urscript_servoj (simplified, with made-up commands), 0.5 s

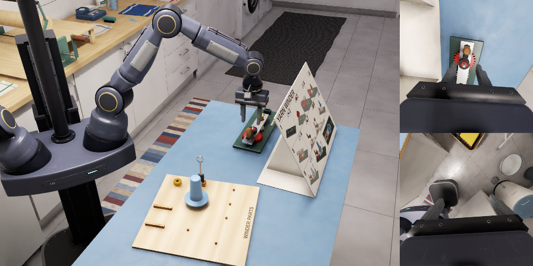R joints 14 3 -4 79 -19 91 -19, 375 -424 1169, 0 0 -100, 0 -100 0, 110. L joints 53 21 -10 79 -6 62 -105, 276 639 965, 0 0 -100, -72 -70 0, 46. Torso joints 519. Base. Camera 1341 -19 1768, -76 32 -57, 41 91 -4
right: servoj([0.2474, 0.0582, -0.0634, 1.3791, -0.3294, 1.5930, -0.3365])
right: rq_move(0)
left: servoj([0.9168, 0.3654, -0.1796, 1.3857, -0.1111, 1.0865, -1.8357])
left: rq_move(148)
set_torso([0.519])
set_base([0.000, 0.000, 0.0000])

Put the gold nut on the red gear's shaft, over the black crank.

left: servoj([0.7247, 0.2296, -0.2197, 1.5794, -0.1759, 1.0572, -1.2881])
set_base([0.000, 0.000, 0.0002])
